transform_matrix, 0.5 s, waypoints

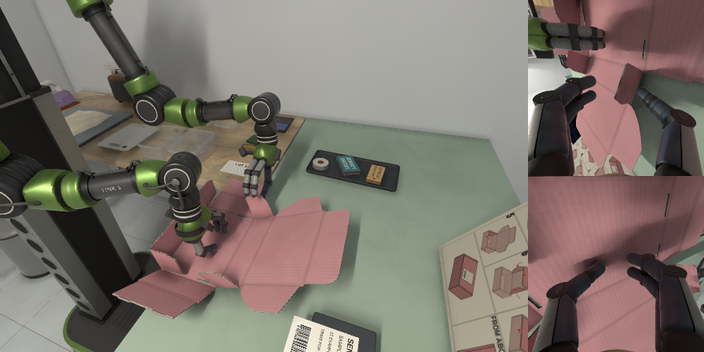R 503 4 30, 10 46 -88, 1 89 46, 30, tips 0 -24 145, 12 23 146, -12 23 147. L 566 138 88, 3 -76 -65, 13 65 -75, 55, tips 0 37 145, 12 -36 146, -12 -36 146. Base. Camera 818 -402 588, -31 74 -59, 93 36 -4
right matrix: -0.995 0.005 0.100 0.503 0.051 0.888 0.456 0.004 -0.087 0.459 -0.884 0.030; gripper: 0.030; thumb: 0.000 -0.024 0.145; index: 0.012 0.023 0.146; middle: -0.012 0.023 0.147
left matrix: -0.991 0.128 0.026 0.566 0.063 0.646 -0.760 0.138 -0.114 -0.752 -0.649 0.088; gripper: 0.055; thumb: 0.000 0.037 0.145; index: 0.012 -0.036 0.146; middle: -0.012 -0.036 0.146
base: 0.000 0.000 0.000

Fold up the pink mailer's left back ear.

right matrix: -0.995 0.003 0.100 0.503 0.049 0.886 0.461 0.003 -0.087 0.464 -0.882 0.021; gripper: 0.050; thumb: 0.000 -0.044 0.149; index: 0.012 0.022 0.146
left matrix: -0.999 0.050 0.015 0.577 0.035 0.858 -0.513 0.136 -0.038 -0.512 -0.858 0.078; gripper: 0.027; thumb: 0.000 0.021 0.143; index: 0.012 -0.021 0.145; middle: -0.012 -0.021 0.145
